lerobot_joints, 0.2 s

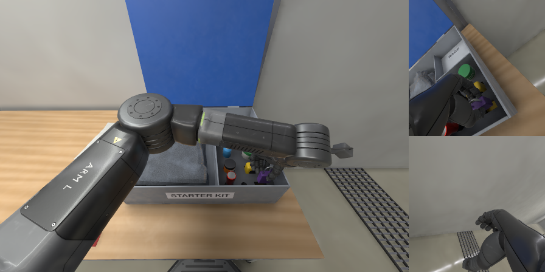R joints 86 92 -44 118 58 -95 55, 399 -528 332, 24 -20 -95, 73 -61 31, 78, tips 15 0 124, 21 93 126, 4 93 125, -13 93 122, -27 92 108. L joints 104 -17 -92 85 72 -92 102, 368 -210 123, -17 1 -98, -98 0 17, 15, tips 16 -30 124, 22 -61 125, 4 -60 125, -13 -54 122, -27 -56 109. Torso joints 234. Base. Head 0 38. Camera 126 -4 526, 72 0 -69, 0 -100 0
{"right_j1.pos": 86.3, "right_j2.pos": 92.5, "right_j3.pos": -44.4, "right_j4.pos": 118.4, "right_j5.pos": 58.3, "right_j6.pos": -94.6, "right_j7.pos": 54.6, "right_grip.pos": 82, "right_thumb_x.pos": 14.6, "right_thumb_y.pos": -0.2, "right_thumb_z.pos": 124.5, "right_index_x.pos": 21.2, "right_index_y.pos": 93.3, "right_index_z.pos": 125.5, "right_middle_x.pos": 4.0, "right_middle_y.pos": 92.9, "right_middle_z.pos": 125.4, "right_ring_x.pos": -12.7, "right_ring_y.pos": 93.3, "right_ring_z.pos": 122.0, "right_little_x.pos": -26.9, "right_little_y.pos": 92.2, "right_little_z.pos": 108.0, "left_j1.pos": 103.8, "left_j2.pos": -17.2, "left_j3.pos": -92.3, "left_j4.pos": 85.2, "left_j5.pos": 72.0, "left_j6.pos": -91.9, "left_j7.pos": 102.3, "left_grip.pos": 16, "left_thumb_x.pos": 15.6, "left_thumb_y.pos": -30.1, "left_thumb_z.pos": 123.7, "left_index_x.pos": 21.6, "left_index_y.pos": -60.6, "left_index_z.pos": 125.5, "left_middle_x.pos": 4.0, "left_middle_y.pos": -60.1, "left_middle_z.pos": 125.1, "left_ring_x.pos": -12.8, "left_ring_y.pos": -54.4, "left_ring_z.pos": 121.9, "left_little_x.pos": -27.4, "left_little_y.pos": -56.3, "left_little_z.pos": 109.3, "t1.pos": 233.8, "forward.pos": 0.0, "left.pos": 0.0, "turn_left.pos": 0.0, "pan.pos": 0.1, "tilt.pos": 38.1}

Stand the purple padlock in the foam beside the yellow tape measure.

{"right_j1.pos": 86.3, "right_j2.pos": 92.5, "right_j3.pos": -44.4, "right_j4.pos": 118.4, "right_j5.pos": 58.3, "right_j6.pos": -94.5, "right_j7.pos": 54.6, "right_grip.pos": 82, "right_thumb_x.pos": 14.6, "right_thumb_y.pos": -0.1, "right_thumb_z.pos": 124.5, "right_index_x.pos": 21.2, "right_index_y.pos": 93.5, "right_index_z.pos": 125.5, "right_middle_x.pos": 4.1, "right_middle_y.pos": 93.1, "right_middle_z.pos": 125.4, "right_ring_x.pos": -12.7, "right_ring_y.pos": 93.5, "right_ring_z.pos": 122.0, "right_little_x.pos": -27.5, "right_little_y.pos": 95.0, "right_little_z.pos": 106.8, "left_j1.pos": 102.9, "left_j2.pos": -17.2, "left_j3.pos": -93.1, "left_j4.pos": 85.6, "left_j5.pos": 71.2, "left_j6.pos": -91.4, "left_j7.pos": 103.6, "left_grip.pos": 1, "left_thumb_x.pos": 17.1, "left_thumb_y.pos": -46.8, "left_thumb_z.pos": 118.2, "left_index_x.pos": 20.7, "left_index_y.pos": -49.0, "left_index_z.pos": 121.4, "left_middle_x.pos": 3.8, "left_middle_y.pos": -53.3, "left_middle_z.pos": 122.1, "left_ring_x.pos": -12.7, "left_ring_y.pos": -54.0, "left_ring_z.pos": 121.7, "left_little_x.pos": -27.5, "left_little_y.pos": -56.9, "left_little_z.pos": 109.3, "t1.pos": 233.9, "forward.pos": 0.0, "left.pos": 0.0, "turn_left.pos": 0.0, "pan.pos": 0.2, "tilt.pos": 38.0}
